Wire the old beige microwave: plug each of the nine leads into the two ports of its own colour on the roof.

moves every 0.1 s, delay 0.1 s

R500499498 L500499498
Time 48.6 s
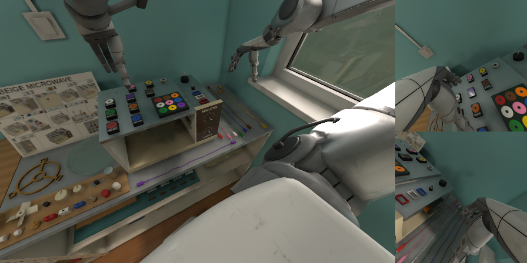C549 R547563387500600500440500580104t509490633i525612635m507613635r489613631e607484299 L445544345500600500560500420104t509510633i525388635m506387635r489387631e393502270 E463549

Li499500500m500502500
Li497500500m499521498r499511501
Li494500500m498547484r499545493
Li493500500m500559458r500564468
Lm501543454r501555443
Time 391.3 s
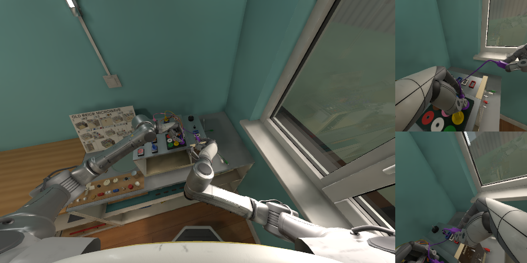C549 R503629349457550575587499550001t516538635i517561635m507548569r489546561e574640268 L477647365543588481450506414000t517458633i518437635m507452568r489453560e386613285 E500549

Rt500509498 Lt503472487
Rt500509498 Lt503472487
Rt500508498 L500503498t503472487
Rt500508497 L500501499t503472487
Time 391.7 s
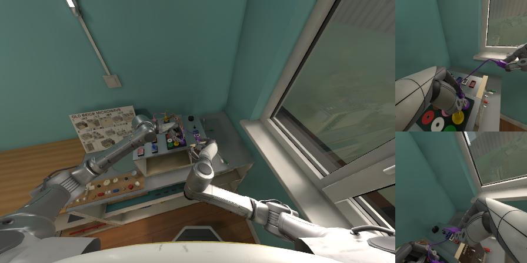C549 R503629349457550575587499550001t516538635i517562635m507548569r489546561e574640268 L477647365543588481450506414000t517458633i518437635m507452568r489453560e386613285 E500549

Rt500508497 L500496499t503472487
Rt500508497 L500490499t503472487
Rt500508498 L501481499t503472487
Rt500508498 L502475500t503472487
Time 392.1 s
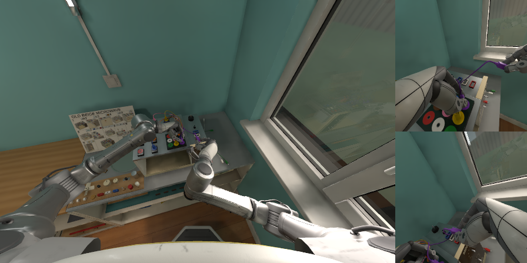C549 R503629349457550575587499550001t516538634i517561635m507548569r489546561e575640267 L477644365543588480450505414000t517458633i518437635m507452568r489453560e386611285 E500549

Rt500508498 L505470504t503472487
Rt500509498 L507469508t503472487
Rt500509498 L509475510t503472487
Rt500508498 L508484509t503472487
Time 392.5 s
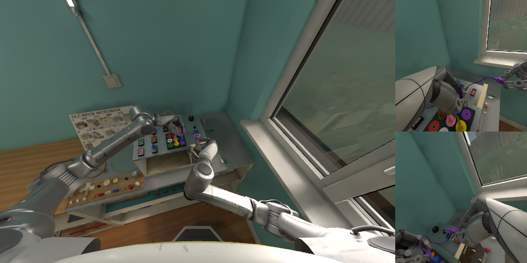C549 R503629348457550575587499550001t516538635i517561635m507548569r489546561e575640267 L478632368543588481450505414000t517458633i518437635m507452568r489453560e386607292 E500549

Rt500508498i502491497 L505492504t503472487
Rt500508498 Lt503472487
Rt500508497 Lt503472487
Rt500509497 Lt503472487
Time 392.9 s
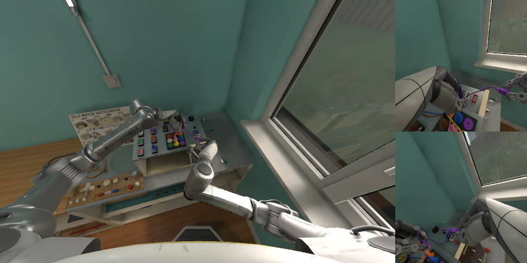C549 R503629348457550575587499550001t516538635i518561635m507548569r489546561e575640267 L480629369543588480450505414000t517458633i518437635m507452568r489453560e387606293 E500549

Rt500509497 Lt503472487
Rt500509498 Lt503472487
Rt500508498 Lt503472487
Rt500508498 Lt503472487
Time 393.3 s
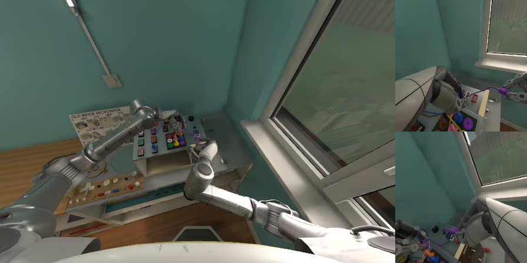C549 R503629348457550575587499550001t516538635i518561635m507548569r489546561e575640267 L480629369543588480450505414000t517458633i518437635m507452568r489453560e387606293 E500549

Rt500509497 L500496498500503500500t503472487
Rt500509497 L498493496500506500500t503472487
Rt500509498 L495489494500511500500t503472487
Rt500508498 L492486492500515500500t503472487
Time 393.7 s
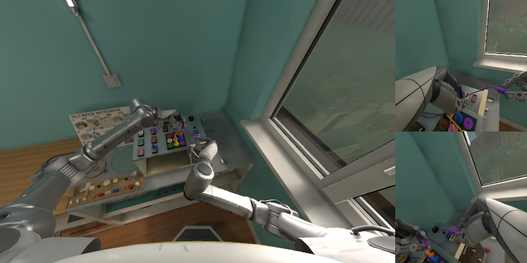C549 R503629348457550575587499550001t516538635i518561635m507548569r489546561e575640267 L479628368542588478445505417000t517458633i518437635m507452568r489453560e385603295 E500549

Rt500508498 L491483491500517500500t503472487
Rt500509497 L492482490500518500500t503472487
Rt500509497 L492482490500518500500t503472487
Rt501509497 L493483491500516500500t503472487
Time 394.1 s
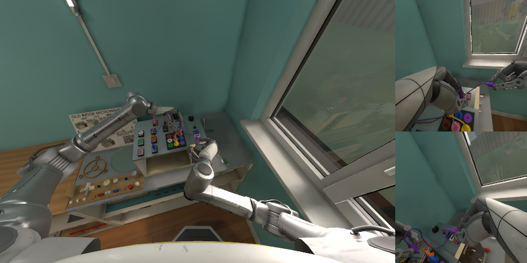C549 R503629348457550575587499550001t516538635i518561635m507548569r489546561e575640267 L475622365535588468426506433000t517458633i518437635m507452568r489453560e382594298 E500549

Rt501508498 L495487493500512500500t503472487
L497491495500508500500t503472487
L499495497t503472487
Lt503472487
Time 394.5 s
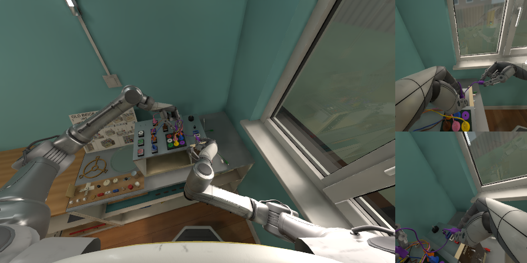C549 R503629348457550575587499550001t516537635i518561635m507548569r489546561e575640267 L472617362530588464416506445000t517458633i518437635m507452568r489453560e382591300 E500549

Lt503472487
Lt503472487
L502500499t503472487
L502502499499498500500t503472487
L503504500499494500500t503472487
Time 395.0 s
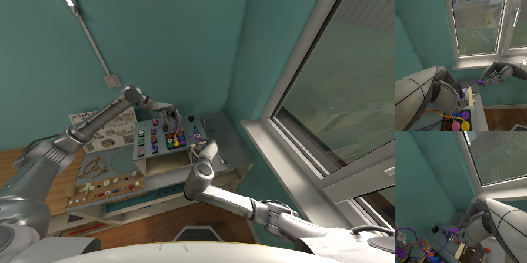C549 R503629348457550575587499550001t516537635i518561635m507548569r489546561e575640267 L473617362530588463417506444000t517458633i518437635m507452568r489453560e382592300 E500549

L505507501499489500500t503472487
L506510502499485500500t503472487
L507512503499483500500t503472487
L508513503499482499500t503472487
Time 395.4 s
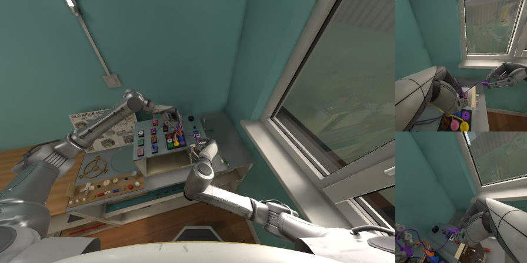C549 R503629348457550575587499550001t516537635i518561635m507548569r489546561e575640267 L475622364538587469432504427000t517458633i518437635m507452568r489453560e381596297 E500549

L508514502499483499500t503472487
L507516501500484499500t503472487
L504521499500488500500t503472487
L502526496500493500500t503472487
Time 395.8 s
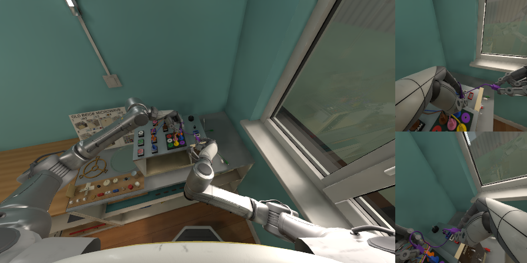C549 R503629348457550575587499550001t516537635i518561635m507548569r489546561e575640267 L477629365545586476447504415000t517458633i518437635m507452568r489453560e383603291 E500549

L501531496500496500500t503472487
L500532497t503472487
L501527498t503472487
L501522498t503472487
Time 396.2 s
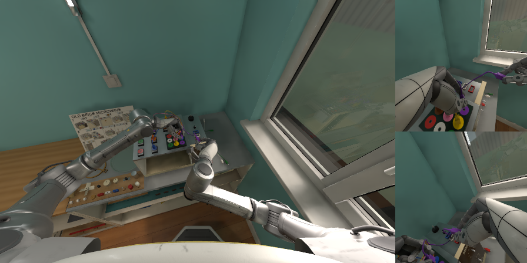C549 R503629348457550575587499550001t516537635i518561635m507548569r489546561e575640267 L477642365546586477450504413000t517458633i518437635m507452568r489453560e385610287 E500549

L501516498t503472487
L500511498t503472487
L500507498t503472487
L500506498t503472487
